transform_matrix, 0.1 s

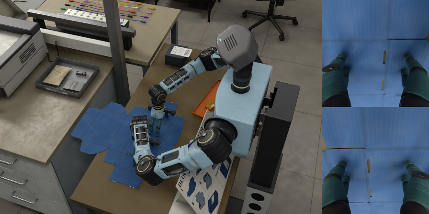R 452 -141 15, 1 0 -100, -2 100 0, 112, tips 18 -66 131, 19 67 131, -19 66 131, -19 -66 131. L 448 59 15, 0 0 -100, -3 100 0, 112, tips 19 65 131, 19 -67 131, -19 -67 131, -19 66 131. Base. Camera -106 1017 1491, 29 -62 -72, -92 -39 -4
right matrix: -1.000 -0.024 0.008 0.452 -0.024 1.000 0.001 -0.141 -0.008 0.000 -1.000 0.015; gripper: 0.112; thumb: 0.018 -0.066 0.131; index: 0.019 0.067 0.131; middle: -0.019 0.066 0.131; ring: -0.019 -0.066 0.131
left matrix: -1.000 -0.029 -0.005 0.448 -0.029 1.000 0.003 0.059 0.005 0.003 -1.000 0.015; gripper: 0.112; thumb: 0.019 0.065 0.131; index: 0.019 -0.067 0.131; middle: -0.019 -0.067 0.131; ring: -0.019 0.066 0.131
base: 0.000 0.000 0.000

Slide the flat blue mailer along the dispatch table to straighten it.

right matrix: -1.000 -0.020 0.006 0.453 -0.020 1.000 0.001 -0.144 -0.006 0.001 -1.000 0.011; gripper: 0.102; thumb: 0.019 -0.066 0.131; index: 0.019 0.063 0.132; middle: -0.019 0.063 0.133
left matrix: -1.000 -0.022 0.003 0.450 -0.022 1.000 0.002 0.057 -0.003 0.002 -1.000 0.013; thumb: 0.019 0.064 0.132; index: 0.019 -0.066 0.131; middle: -0.019 -0.066 0.131; ring: -0.019 0.064 0.133
